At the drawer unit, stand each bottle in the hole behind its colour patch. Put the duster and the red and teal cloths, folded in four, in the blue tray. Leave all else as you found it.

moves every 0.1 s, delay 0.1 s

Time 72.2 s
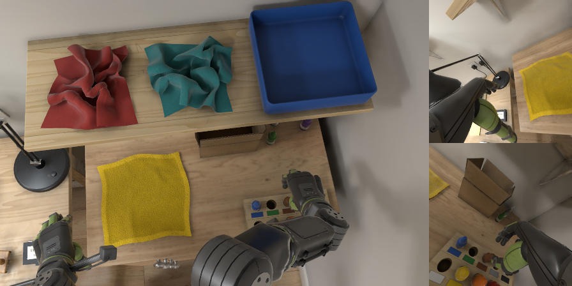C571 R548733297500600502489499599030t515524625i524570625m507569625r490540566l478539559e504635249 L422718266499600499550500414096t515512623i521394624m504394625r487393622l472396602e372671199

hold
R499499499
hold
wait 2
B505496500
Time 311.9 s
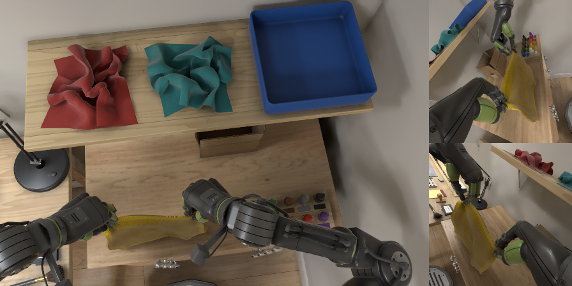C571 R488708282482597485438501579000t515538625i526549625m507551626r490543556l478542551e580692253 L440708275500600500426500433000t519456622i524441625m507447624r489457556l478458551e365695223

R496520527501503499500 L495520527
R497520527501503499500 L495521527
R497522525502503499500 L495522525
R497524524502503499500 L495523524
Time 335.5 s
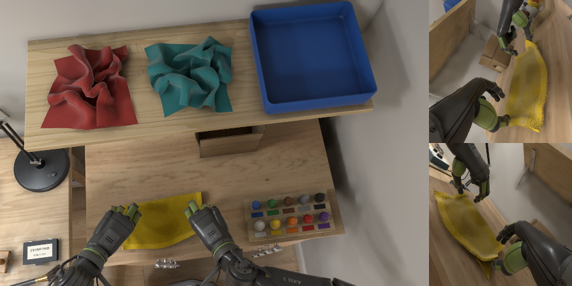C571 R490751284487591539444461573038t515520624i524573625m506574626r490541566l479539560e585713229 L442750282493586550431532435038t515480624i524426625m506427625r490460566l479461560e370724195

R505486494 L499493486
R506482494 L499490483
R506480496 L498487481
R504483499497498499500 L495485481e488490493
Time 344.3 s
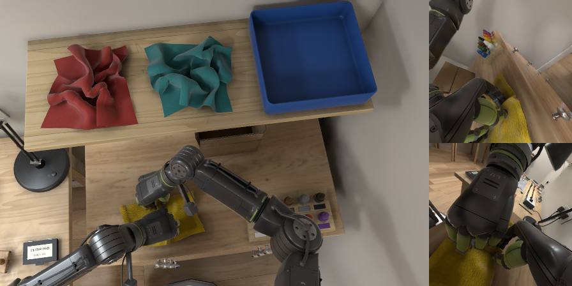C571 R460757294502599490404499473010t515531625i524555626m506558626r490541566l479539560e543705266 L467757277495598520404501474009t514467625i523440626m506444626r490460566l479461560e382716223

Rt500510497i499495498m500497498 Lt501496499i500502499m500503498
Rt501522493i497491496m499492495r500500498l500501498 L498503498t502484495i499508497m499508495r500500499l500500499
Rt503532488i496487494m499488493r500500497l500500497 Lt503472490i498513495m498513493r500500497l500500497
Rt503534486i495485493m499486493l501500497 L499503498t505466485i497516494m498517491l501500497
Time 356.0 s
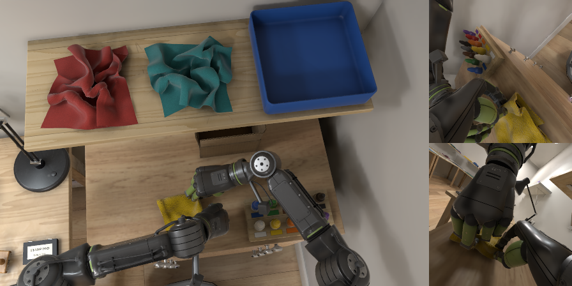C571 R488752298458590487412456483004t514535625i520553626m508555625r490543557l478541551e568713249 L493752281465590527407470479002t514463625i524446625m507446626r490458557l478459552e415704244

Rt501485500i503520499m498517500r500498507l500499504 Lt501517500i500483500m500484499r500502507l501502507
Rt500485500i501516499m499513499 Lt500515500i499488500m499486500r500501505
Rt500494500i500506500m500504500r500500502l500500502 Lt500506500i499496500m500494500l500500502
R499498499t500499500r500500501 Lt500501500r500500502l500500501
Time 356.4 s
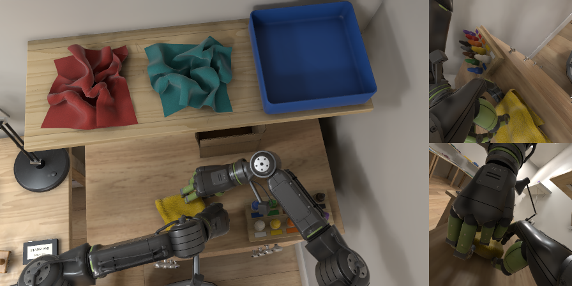C571 R488752298458590487412456483038t515520624i524573625m506574625r490540565l478540556e568713249 L493753281465590527407470479037t515479624i524427625m506427625r490460565l479461559e415704244

Rt500502500i500499500m500499500r500500501 Li500501500r500500501
Rl501500501
Rt500501500
hold
Rl500499501
hold
R500498499
R500494500 L499495498
R500488501 L499490497e499489505
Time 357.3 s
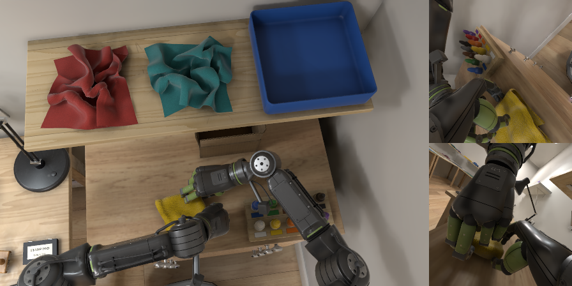C571 R488752298458590487412456483036t515521624i524572625m506573625r490540566l479539560e568713249 L493753281465590527407470479037t515479624i523428625m507427625r490460566l478461560e415704244

R501482502500500499500 L499485496e498482508
R501480502500501498500 L498481495e496484507
R499483500500503493500 L493479493499498496500e488492502
R497486499501505489500 L487479491499497493500
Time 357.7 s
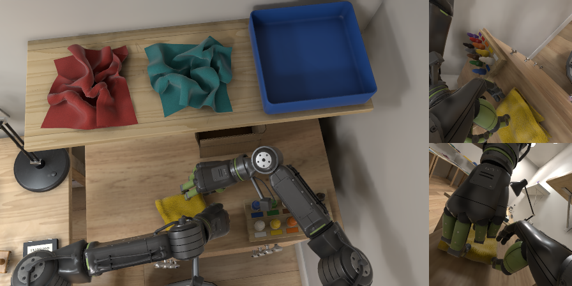C571 R489746300459590487411457484036t515521624i524572625m506573625r490540566l479539560e569710250 L493747280465590527407470479037t515479624i523428625m507427625r490460566l478461560e413698247

R496488498501507487500 L482480489499496490500
R496490497500507486500 L480481489499495489500
R496490498501507485500 L480481489498495489500
R496490498501507486500 L481482489498496490500
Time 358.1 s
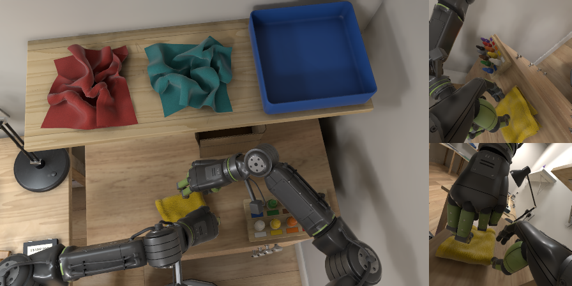C571 R488741299475597491404475492036t515521624i524573625m506573625r490540566l479539560e571705253 L486739276476594524405482474037t515479624i523428625m507427625r490460566l478461560e402698244

R496490498500507486500 L479482489499496490500e472509485
R496491497500507486500 L478482489499495490500e472510483
R496492496501510490500 L474484491498494492500
R496493494502513495500 L471487494497493495500
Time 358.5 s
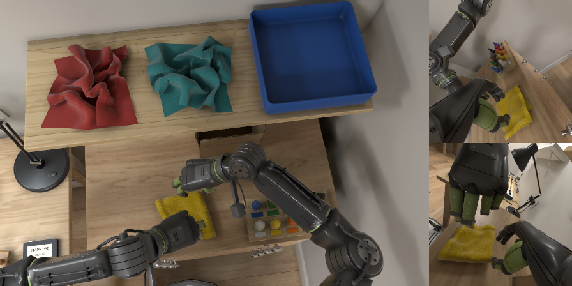C571 R487738299496600493400496502036t515521624i524573625m506573625r490540566l479539560e570700257 L478731271490597521405497468037t515479624i523428625m507427625r490460566l478461560e389702238

R497494493502515498500 L469489496497492497500
R496495493502515499500 L467490497496491498500
R496495493502515500500 L465490498496492499500
R496495494502515500500 L465490498497492499500
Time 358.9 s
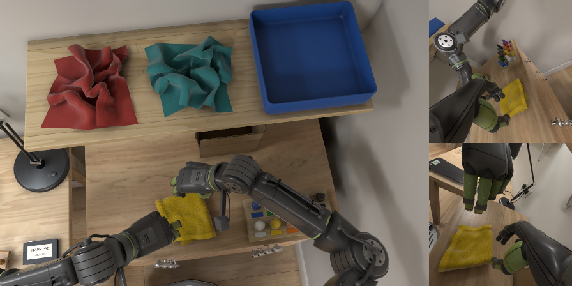C571 R486736297500600496403501523036t515521624i524573625m506573625r490540566l479539560e573698256 L465726269493599515410501457037t515479624i523428625m507427625r490460566l478461560e377701231

R496495494502515500500 L467490498497492498500
R496496494502514500500e502498499 L470491498497493498500
R497497495501512499500 L475493498498494499500
R499497496501509499500 L480494498498495500500
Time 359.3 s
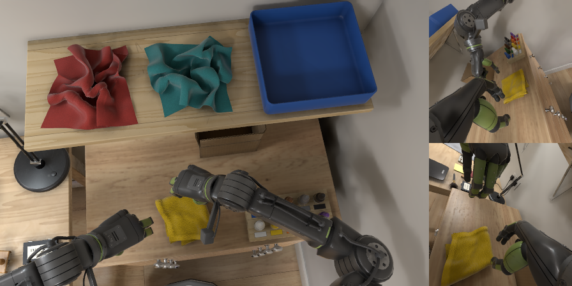C571 R484734295499600499410500544036t515521624i524573625m506573625r490540566l479539560e575698255 L451723269495599510415501447037t515479624i523428625m507427625r490460566l478461560e367698223

R499497497501506500500 L486495499498496500500
R499498497501504500500 L491496499
L496498499
L499499499500500500500
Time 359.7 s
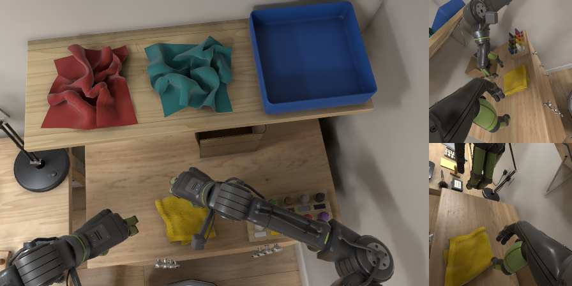C571 R484733294500600500415500553036t515521624i524573625m506573625r490540566l479539560e575698255 L445721268495600507419500442037t515479624i523428625m507427625r490460566l478461560e363696219

hold
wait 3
R501499499
hold
hold
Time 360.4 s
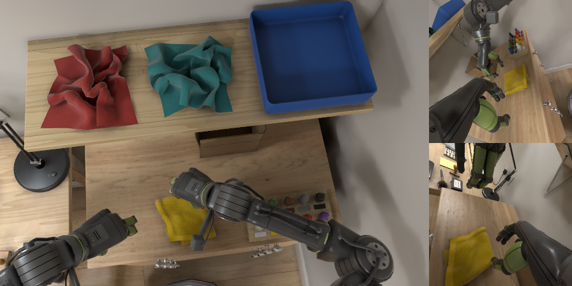C571 R484733294500600500415500553036t515521624i524573625m506573625r490540566l479539560e575698255 L445721268495600507419500442037t515479624i523428625m507427625r490460566l478461560e363696219

hold
R500499498500502500500t500488500i500512500m500512500
R499500498500504500500t500482500i500518500m500518500
R499502498500506500500
R499503497500508500500
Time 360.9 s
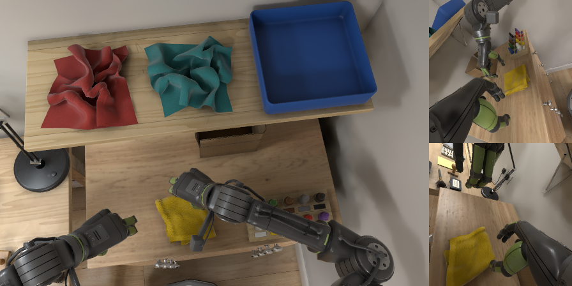C571 R484734294500600500417500556057t515511625i524584626m506584626r490540566l479539560e575698254 L445721268495600507419500442037t515479624i523428625m507427625r490460566l478461560e363696219

R499503496500511500500
R499504495500513500500
R498505495500515500500
R498505495500515500500
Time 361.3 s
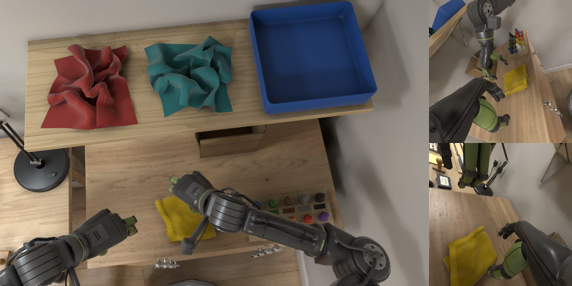C571 R484736293500600500427500568072t515503624i524590625m506591625r490540566l479539560e574701254 L445721268495600507419500442037t515479624i523428625m507427625r490460566l478461560e363696219

R498505495501515500500
R499506495500515500500
R499506495500516500500
R499505496500516500500
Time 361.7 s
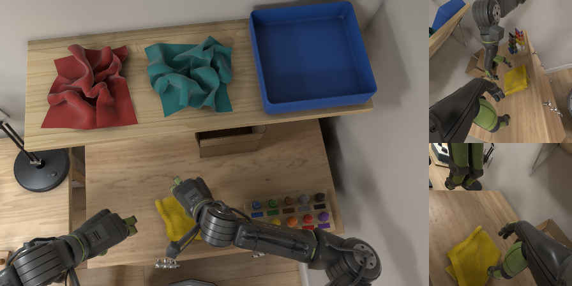C571 R483738291500600500444500583072t515503624i524590625m506591625r490540566l479539560e571705253 L445721268495600507419500442037t515479624i523428625m507427625r490460566l478461560e363696219

R498505495500515500500
R498506495500514500500
R499510496500512500500
R499514496500509500500e493507499
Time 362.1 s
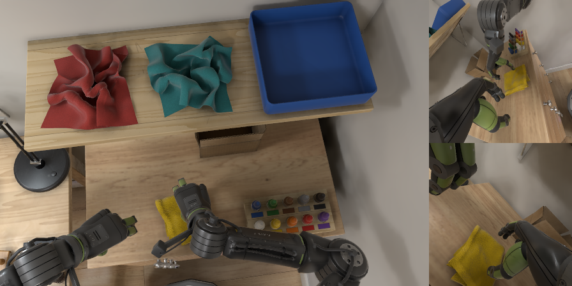C571 R483741289500600500465500594072t515503624i524590625m506591625r490540566l479539560e566710253 L445721268495600507419500442037t515479624i523428625m507427625r490460566l478461560e363696219

R499519497500505499500
R499521498
R500516498
R501510498
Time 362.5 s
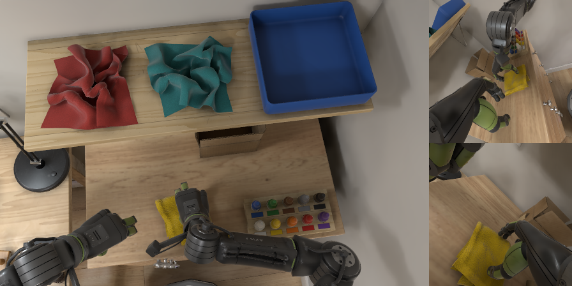C571 R482749288500600499473501596072t515503624i524590625m506591625r490540566l479539560e564713252 L445721268495600507419500442037t515479624i523428625m507427625r490460566l478461560e363696219

R500505498
hold
hold
hold
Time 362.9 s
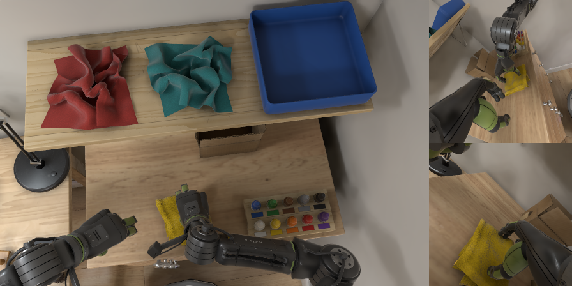C571 R482752288500600500473500596072t515503624i524590625m506591625r490540566l479539560e564714251 L445721268495600507419500442037t515479624i523428625m507427625r490460566l478461560e363696219

R500500499
R500502499
R500504499
R500505499
R500505499
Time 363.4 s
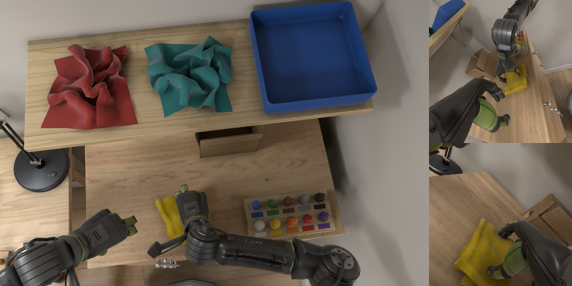C571 R482754288500600500473500596072t515503624i524590625m506591625r490540566l479539560e564715250 L445721268495600507419500442037t515479624i523428625m507427625r490460566l478461560e363696219

R500505499
R501504499
R501503499
R501502499500501500500
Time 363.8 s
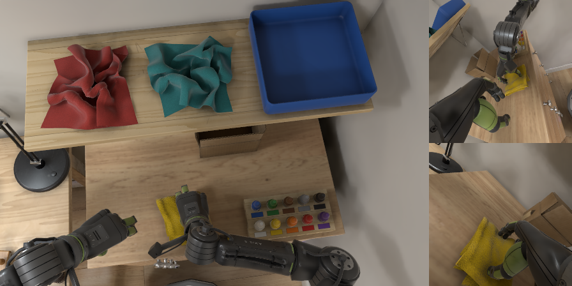C571 R482756288500600500473500596072t515503624i524590625m506591625r490540566l479539560e564715250 L445721268495600507419500442037t515479624i523428625m507427625r490460566l478461560e363696219

hold
hold
R500502499500500500500
hold
R501502499
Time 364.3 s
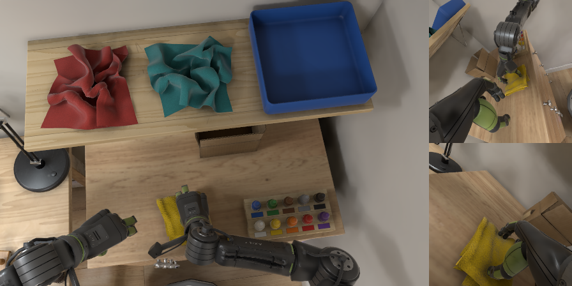C571 R482756288500600500473500596072t515503624i524590625m506590625r490540566l479539560e564716249 L445721268495600507419500442037t515479624i523428625m507427625r490460566l478461560e363696219

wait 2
Rt500505500i500494500m500495500
hold
Rt500505500i500494500m500495500
Rt500505500i500495500m500495500
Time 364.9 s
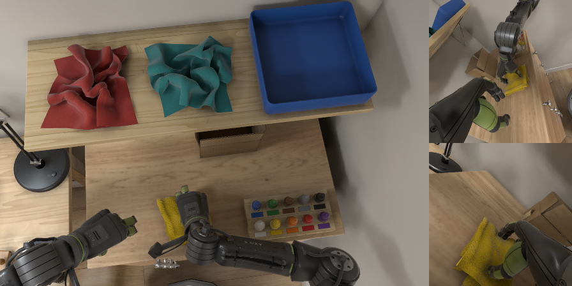C571 R482756288500600500473500596067t515505624i524587625m506587625r490540566l479539560e564716249 L445721268495600507419500442037t515479624i523428625m507427625r490460566l478461560e363696219

R501502499t500506500i500494500m500495500
Ri500495500m500495500
Rt500506500i500495500m500495500
R500502498i500495500m500495500
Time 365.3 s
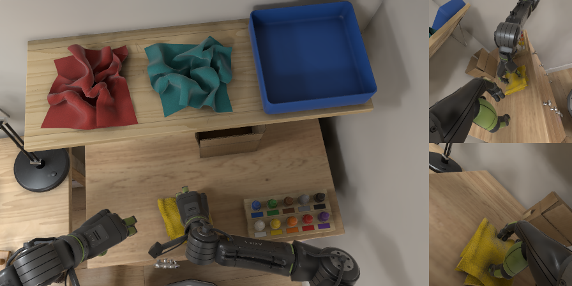C571 R482756288500600500473500596059t515508624i524581625m506582625r490540566l479539560e564716249 L445721268495600507419500442037t515479624i523428625m507427625r490460566l478461560e363696219

Rt500505500i500495500m500496500
Rt501505500i500495500m500496500
R501502499t501506500i500495500m500496500
Ri500495500m500496500
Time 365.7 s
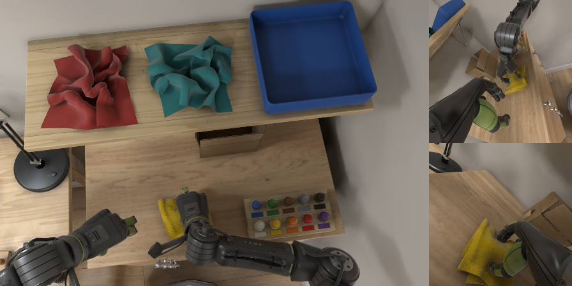C571 R482756288500600500473500596051t514511624i524576625m506578625r490540566l479539560e564716249 L445721268495600507419500442037t515479624i523428625m507427625r490460566l478461560e363696219

Rt501505500i500495500m500496500
Rt500505500i500495500m500496500
Rt500501500i500495500m500496501
Ri500495500m500496501
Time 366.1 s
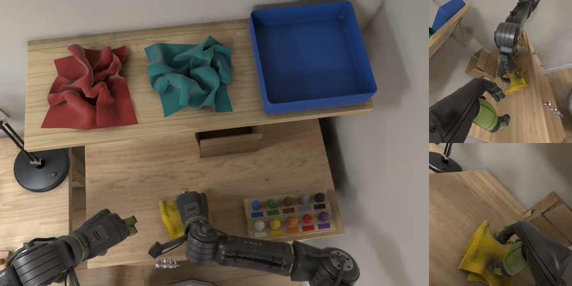C571 R482756288500600500473500596042t515515624i524571625m506573625r490540566l479539560e564716249 L445721268495600507419500442037t515479624i523428625m507427625r490460566l478461560e363696219

R501503498i500495500m500496500
Ri500495500m500495500
R501502498i500494500m500495500
Ri500494500
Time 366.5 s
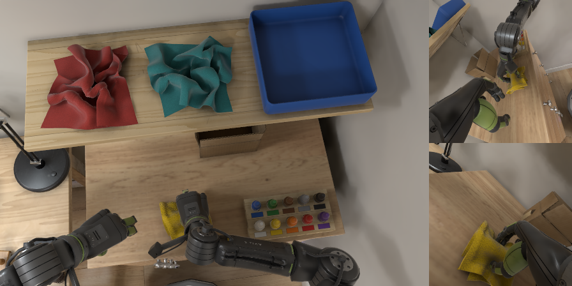C571 R482757288500600500473500596038t515514624i524566626m506568625r490540566l479539560e564716249 L445721268495600507419500442037t515479624i523428625m507427625r490460566l478461560e363696219

Ri500494499m500495500
Ri500494499m500495500
Ri500494500m500495500
Rm500495500
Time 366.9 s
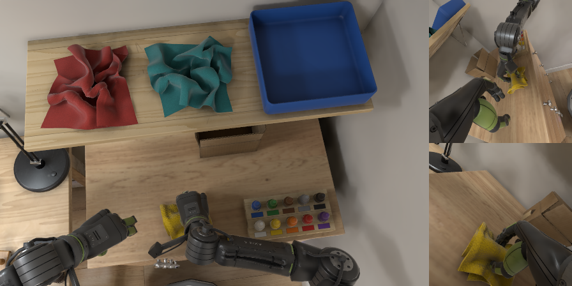C571 R482756288500600500473500596032t515514624i524559625m506562625r490540566l479539560e564716249 L445721268495600507419500442037t515479624i523428625m507427625r490460566l478461560e363696219

Ri500495500m500495500
R501503498i500494499m500495500
Ri500494499m500495500
R501502498i499494499m500495500
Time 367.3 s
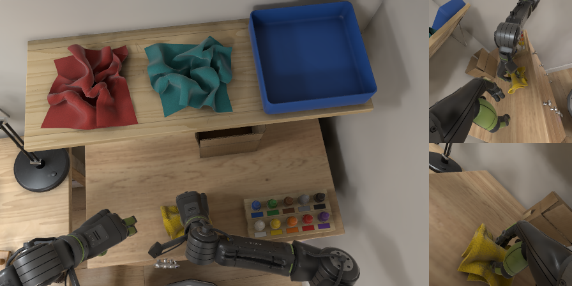C571 R482756288500600500473500596027t515514624i524554626m507557625r490540566l479539560e564716249 L445721268495600507419500442037t515479624i523428625m507427625r490460566l478461560e363696219

Ri499495499m500495500
R501503498t500501500i499495499m500494500
Rm499494499
Rt500507500i499499500m499498499
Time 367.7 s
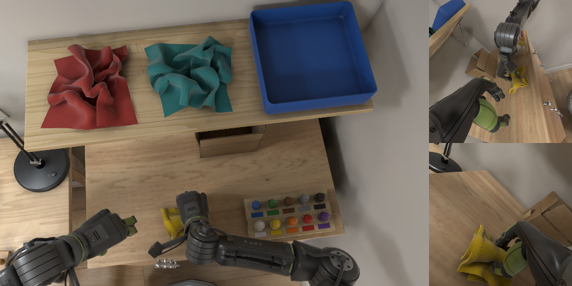C571 R482756288500600500473500596023t515513624i524549625m507552626r490540566l479539560e564716249 L445721268495600507419500442037t515479624i523428625m507427625r490460566l478461560e363696219

Rt501520498i498495498m499494496r500501499l500501499
R501502498t502531495i496490496m499489494r500500497l501500497
R501502498t503537490i495486493m498485491l501500497
Rt503535490i496486493m498485492r500500497l501501497
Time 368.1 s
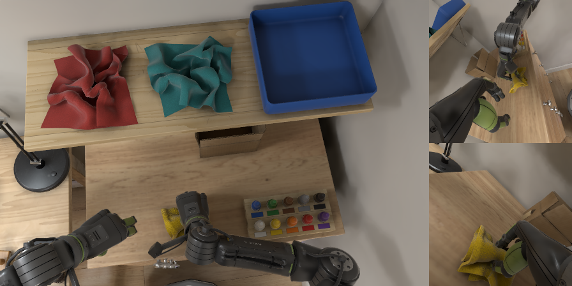C571 R482756288500600500473500596016t514517624i523547625m507550625r490540565l479539558e564716249 L445721268495600507419500442037t515479624i523428625m507427625r490460566l478461560e363696219

Rt503534490i495485493m497485492r500500497l501501497
Rt503534490i494486493m497484492r500500497
Rt503536489r500500497l500500498
Rr500500497l500500498
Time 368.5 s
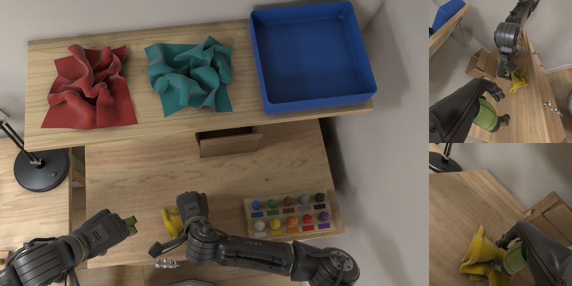C571 R482756288500600500473500596013t515519624i524547625m507549625r490540561l479540555e564716249 L445721268495600507419500442037t515479624i523428625m507427625r490460566l478461560e363696219

Rt503537489l500500498
Rr500501498l500501498
hold
hold
R501502499r499501499l500501499
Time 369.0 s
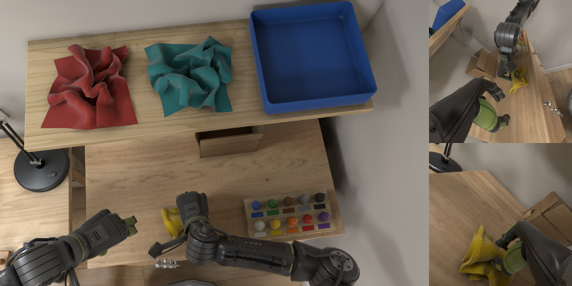C571 R482756288500600500473500596013t515520625i524548625m507549626r490541557l479541551e564716249 L445721268495600507419500442037t515479624i523428625m507427625r490460566l478461560e363696219

hold
Rr500501499
Rr500502499
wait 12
R500498499
R501496499
R501492499
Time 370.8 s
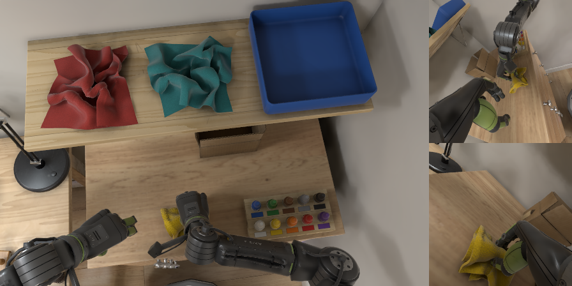C571 R482756288500600500473500596013t515521625i524548625m507549626r490543556l478542551e564716249 L445721268495600507419500442037t515479624i523428625m507427625r490460566l478461560e363696219

R501487499
R501483499
R501480499
R501478500
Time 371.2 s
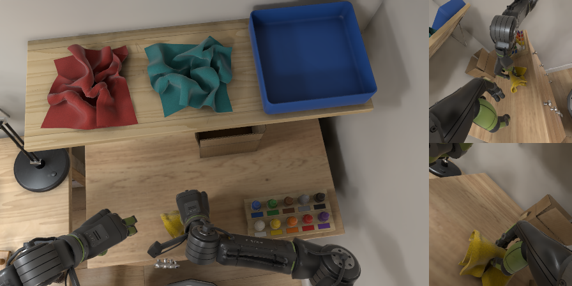C571 R483750288500600500473500596012t515521625i524548625m507549626r490543556l478542551e564715251 L445721268495600507419500442037t515479624i523428625m507427625r490460566l478461560e363696219

R501479500
R501483499
R500486499
R500490499
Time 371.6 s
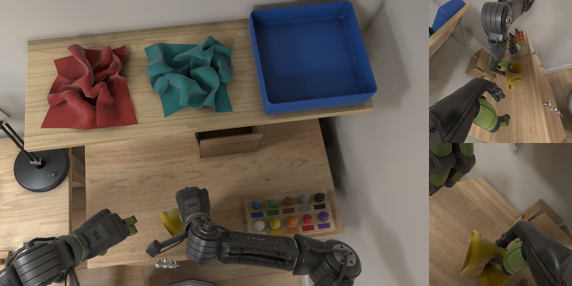C571 R483742288500600500474500596012t515521625i524548625m507549626r490543556l478542551e564712253 L445721268495600507419500442037t515479624i523428625m507427625r490460566l478461560e363696219

R500493499
hold
hold
hold
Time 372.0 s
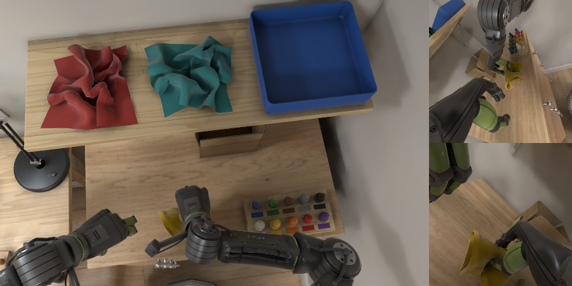C571 R483740288500600500473500596012t515521625i524548625m507549626r490543556l478542551e564711254 L445721268495600507419500442037t515479624i523428625m507427625r490460566l478461560e363696219

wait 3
R501494499 L499496500500499500500
R502489500501499500500 L497492501500498500500
R503482500 L495487501501497499500
R504477500502498500500 L494484502501496499500
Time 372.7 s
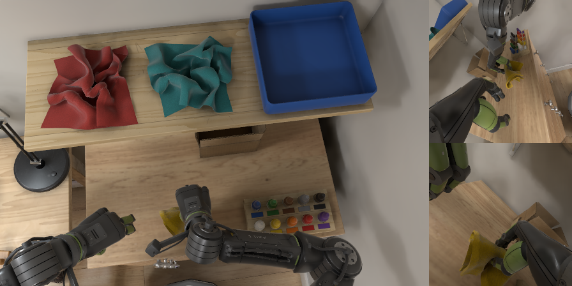C571 R483737289500600501473499596012t515521625i524549625m507549626r490543556l478542551e564710254 L444719269495600507420500440037t515479624i523428625m507427625r490460566l478461560e363695220

R505469500503498500500e504484509 L492479503500495499500
R506464500502498500500 L491475504500495499500
R507460501502497500500 L490472505501494498500
R507460501503497500500 L489471506501493498500
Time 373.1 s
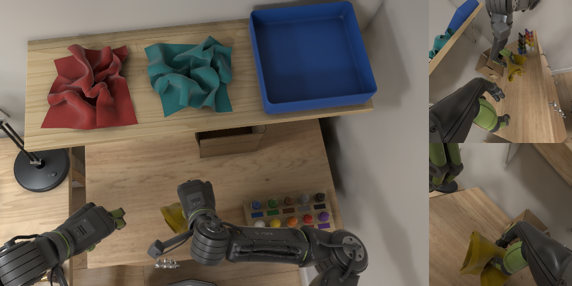C571 R486724289500600504470496595012t515521625i524549625m507549626r490543556l478542551e565704258 L440710271496600508424502434037t515479624i523428625m507427625r490460566l478461560e361691220

R507459501503497500500 L488471505500493499500
R506459501503497500500 L489472505500494499500
R507458501503497500500m497483490 L490471505501493498500
R507459501503497500500e503473509 L490471505501493498500
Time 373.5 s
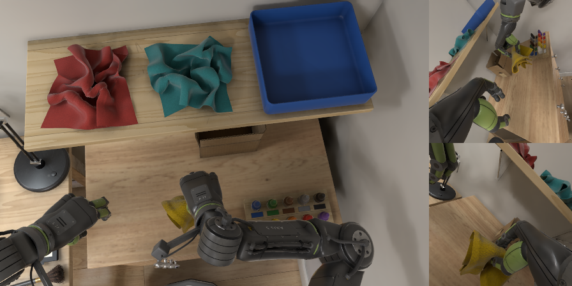C571 R489706291499600509466492594012t516522625i524549625m507549626r490543556l478542551e565697262 L435697274498600508432504427037t515479624i523428625m507427625r490460566l478461560e360685221

R508460501503498500500e508467507 L490471505501494499500
R510460502503498500500e510465504 L490471506501494499500
R512461503504498501500e513467499 L491471506501493499500
R514462503504499501500e511475498 L491472505502494500500
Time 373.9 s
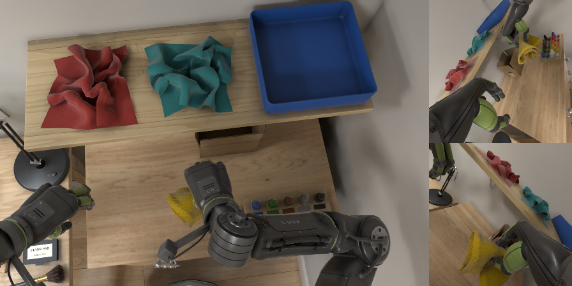C571 R492689292499599513463487592012t516522625i524549625m507549626r490543556l478542551e568683265 L431685277499600509440507421037t515479624i523428625m507427625r490460566l478461560e360679222

R516463504504501501500e512476496 L492470505503494499500
R518464505505502501500e514475493 L492471504503494499500
R520464505505502501500e516479491 L492470505503494500500
R522465505505502501500e514484491 L491470505503494500500
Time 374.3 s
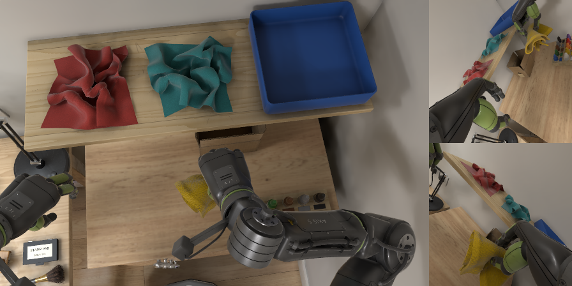C571 R499674295498598520464481591012t516522625i524549625m507549627r490543556l478542551e574672263 L427673280499599513447510416037t515479624i523428625m507427625r490460566l478461560e360672224

R522465506505502502500 L492470505504494500500
R521466506505502501500 L492472505503494499500
R521465505505502501500 L492472505503494499500
R521465506505502501500 L493475504503495500500
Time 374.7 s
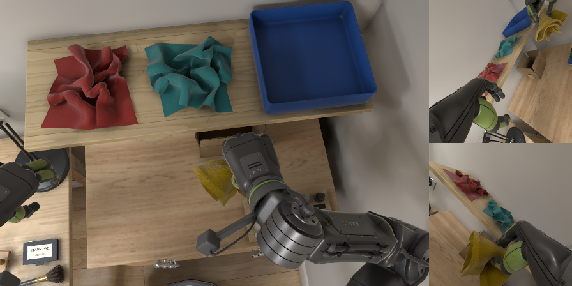C571 R509659298496596526467474591012t516522625i524550626m507550627r490543556l478542551e579666259 L424661283498598517455515412037t515479624i523428625m507427625r490460566l478461560e361665226

R522467508506502501500 L494478503502496500500
R522470510506502501500 L495483502502496500500
R524473513504503502500 L497488501
R525476516502503502500 L498492501501498500500
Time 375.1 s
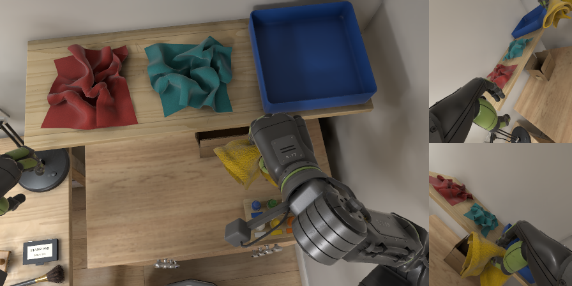C571 R519645303496594533471467590012t516522625i525550626m507550627r490543556l478542551e581662257 L421652285497598520461518410037t515479624i523428625m507427625r490460566l478461560e363660227

R526480520502504502500 L498496500
R526483523502504501500
R526484524502505501500
R525485525502505502500
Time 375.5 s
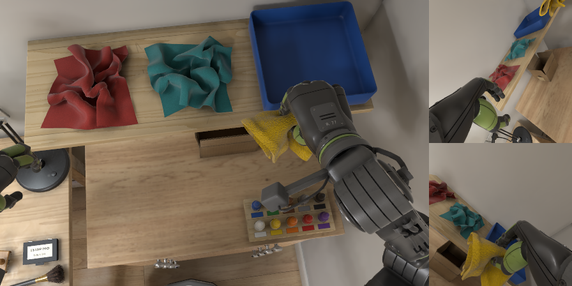C571 R530637313495594535477465591012t515522625i525550626m507550627r490543556l478542551e583660255 L421651285497598521462518409037t515479624i523428625m507427625r490460566l478461560e363659227

R522489527501504502500
R518493530499504501500
R513498533496504500500
R509502536493503499500
